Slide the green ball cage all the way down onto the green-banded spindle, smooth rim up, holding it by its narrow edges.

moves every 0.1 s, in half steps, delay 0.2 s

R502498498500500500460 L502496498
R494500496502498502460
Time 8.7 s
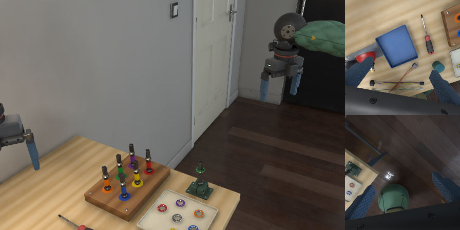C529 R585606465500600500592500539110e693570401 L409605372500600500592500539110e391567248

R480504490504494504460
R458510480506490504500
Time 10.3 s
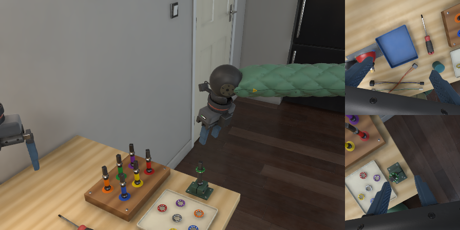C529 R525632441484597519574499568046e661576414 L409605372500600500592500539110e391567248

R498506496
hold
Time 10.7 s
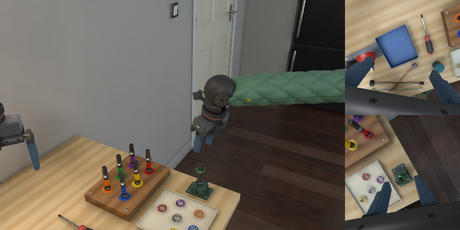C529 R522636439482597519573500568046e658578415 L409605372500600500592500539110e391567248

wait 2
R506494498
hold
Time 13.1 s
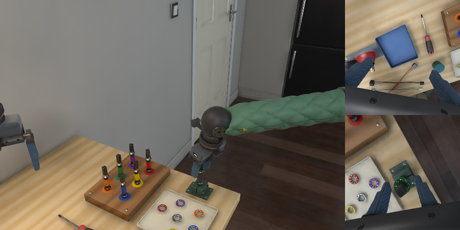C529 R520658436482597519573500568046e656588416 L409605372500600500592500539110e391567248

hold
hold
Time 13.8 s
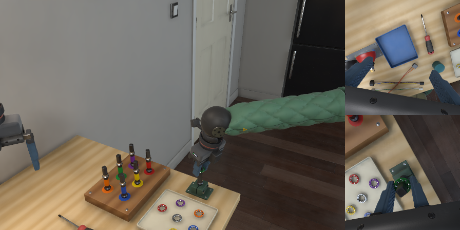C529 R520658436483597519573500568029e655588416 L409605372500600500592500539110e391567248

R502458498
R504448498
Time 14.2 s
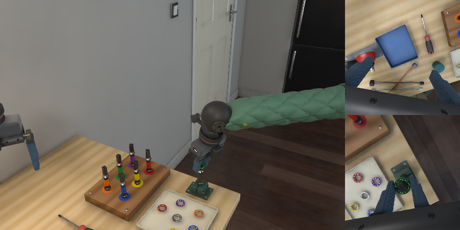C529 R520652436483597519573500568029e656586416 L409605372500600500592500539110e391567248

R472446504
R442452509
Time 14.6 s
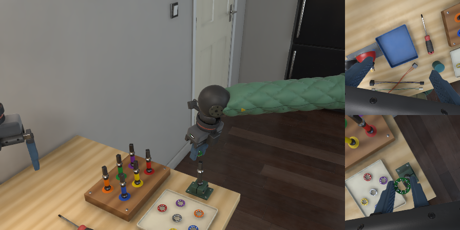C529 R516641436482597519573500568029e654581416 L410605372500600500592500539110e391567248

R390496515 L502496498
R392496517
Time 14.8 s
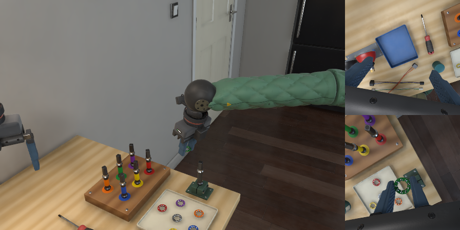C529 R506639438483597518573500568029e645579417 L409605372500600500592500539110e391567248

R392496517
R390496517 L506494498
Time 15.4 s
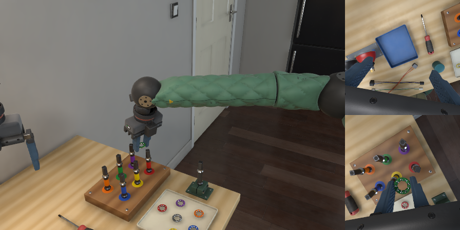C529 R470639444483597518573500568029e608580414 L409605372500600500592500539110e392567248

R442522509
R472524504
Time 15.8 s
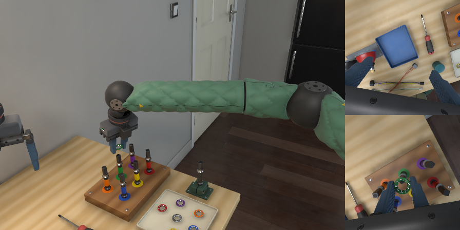C529 R453643447483597519573500568029e588584409 L409605372500600500592500539110e392567248

hold
hold
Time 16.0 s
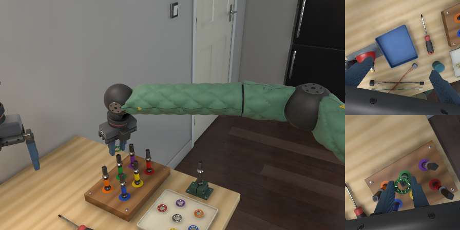C529 R452644447482597519573500568029e587585409 L410605372500600500592500539110e392567248

R504510498
R506520498
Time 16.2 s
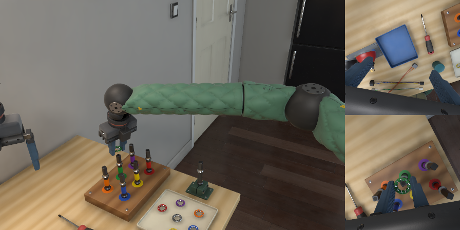C529 R452644447482597519573500568029e587585409 L409605372500600500592500539110e392567248

R506522498
R504516498
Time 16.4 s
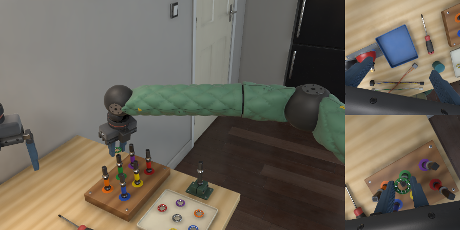C529 R452646447483597519573500568029e587586409 L409605372500600500592500539110e392567248

hold
R502498498 L502496498
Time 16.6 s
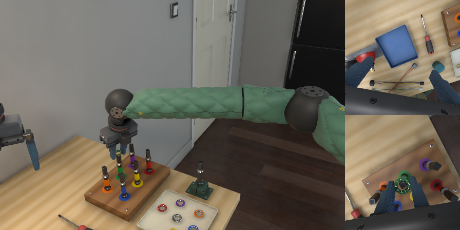C529 R453649447482597519573500568029e587587409 L409605372500600500592500539110e392567248

hold
hold
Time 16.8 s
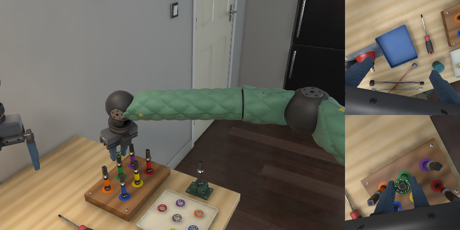C529 R453650447483597519573500568029e587588409 L409605372500600500592500539110e392567248

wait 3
R504500498
R504504498
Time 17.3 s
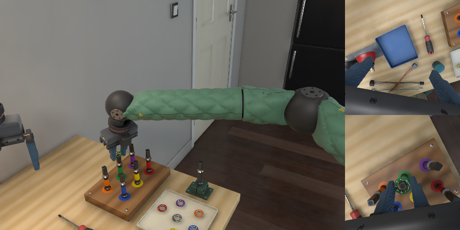C529 R453649447482597519573500568029e587588409 L409605372500600500592500539110e392567248

R504508498
R502510500
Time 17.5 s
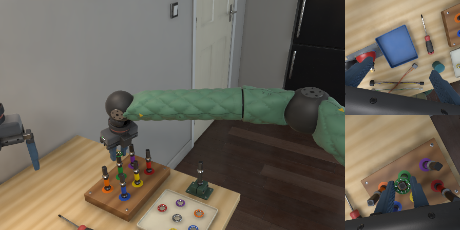C529 R453650447483597519573500568029e587588409 L409605372500600500592500539110e392567248

R502516500
R502522498
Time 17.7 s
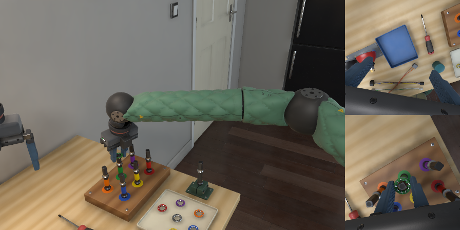C529 R453651447483597519573500568029e587588409 L409605372500600500592500539110e392567248

R504524498
R504520498
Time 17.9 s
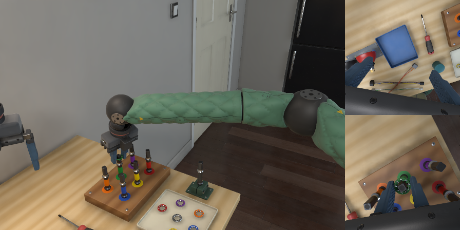C529 R453653447483597519573500568029e587589409 L409605372500600500592500539110e392567248

R504514500
R502508498
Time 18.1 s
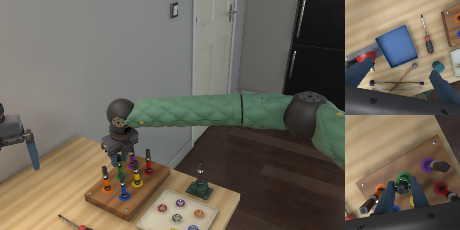C529 R453656447482597519573500568029e587591409 L409605372500600500592500539110e392567248

hold
hold
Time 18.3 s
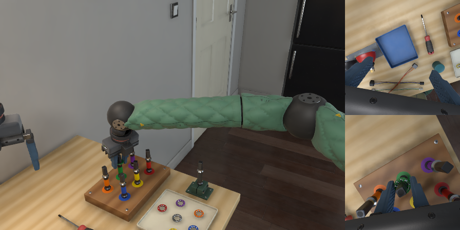C529 R453658447482597519573500568029e587592409 L409605372500600500592500539110e392567248

hold
R504500498500500500517
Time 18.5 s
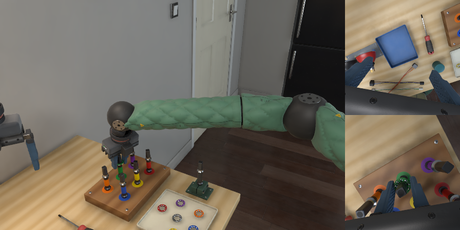C529 R453658447482597519573500568029e587592409 L409605372500600500592500539110e391567248

hold
hold
hold
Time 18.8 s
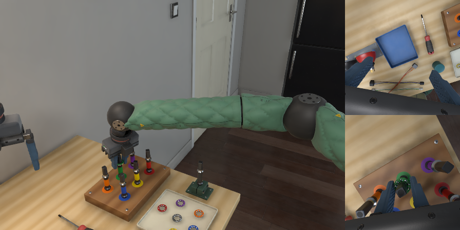C529 R453658447482597519573500568029e587592409 L409605372500600500592500539110e392567248

R502488500
R502472500
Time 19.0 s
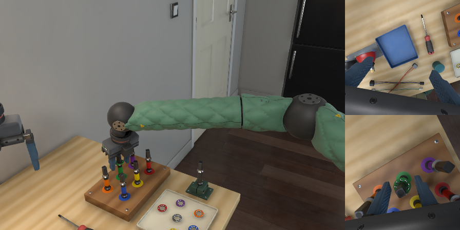C529 R453659447482597519573500568046e587593410 L409605372500600500592500539110e392567248

R502448498
R504424498
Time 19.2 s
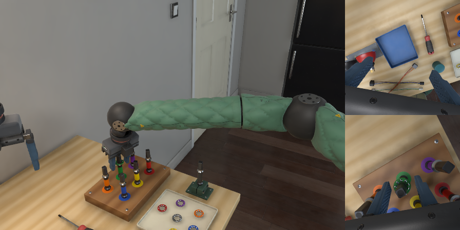C529 R453658447482597519573500568046e587592409 L409605372500600500592500539110e392567248

R510410492
R518406482
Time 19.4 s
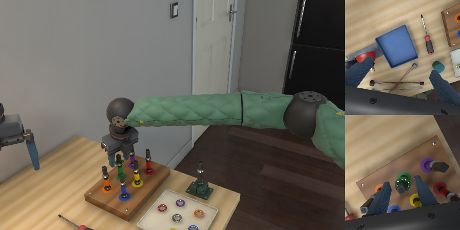C529 R453653447482597519573500568046e587590409 L409605372500600500592500539110e392567248

R524424476
R522444480
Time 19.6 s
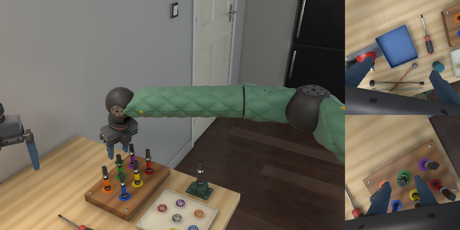C529 R453644446482597519573500568046e588585409 L409605372500600500592500539110e392567248

R516468486
hold
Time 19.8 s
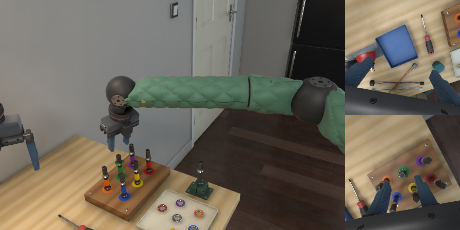C529 R455636444482596519573500568046e591580410 L409605372500600500592500539110e392567248

hold
hold
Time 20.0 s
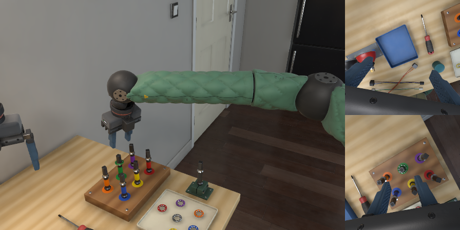C529 R457632442482596519573500568046e593579410 L409605372500600500592500539110e392567248

hold
hold
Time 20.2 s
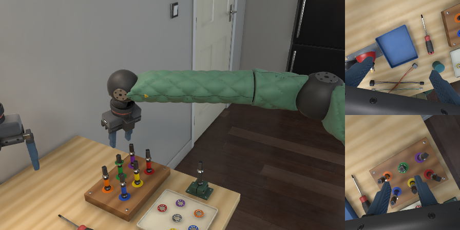C529 R457632442482597519573500568046e593578410 L409605372500600500592500539110e392567248

hold
hold
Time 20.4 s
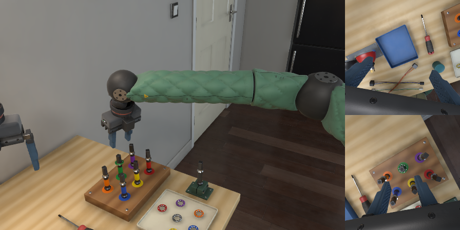C529 R457632442482597519573500568046e593578410 L409605372500600500592500539110e391567248

hold
hold
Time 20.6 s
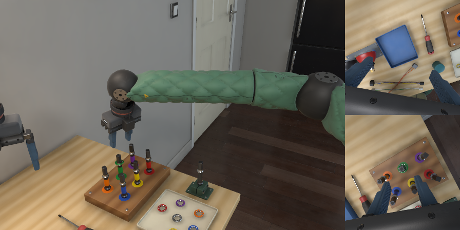C529 R457632442482597519573500568046e593578410 L409605372500600500592500539110e391567248

hold
hold
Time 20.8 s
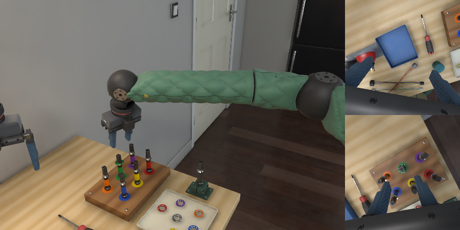C529 R457632442482597519573500568046e593578410 L409605372500600500592500539110e391567248

hold
hold
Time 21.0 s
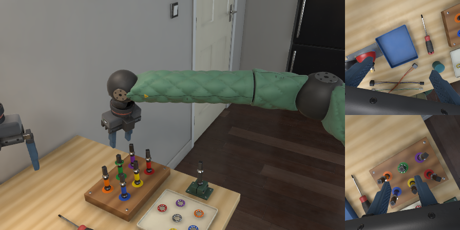C529 R457632442483597519573500568046e593578410 L409605372500600500592500539110e391567248

hold
hold
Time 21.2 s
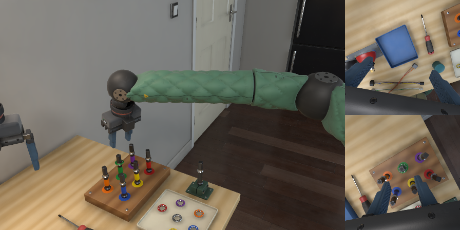C529 R457632442482597519573500568046e593578410 L409605372500600500592500539110e391567248

done
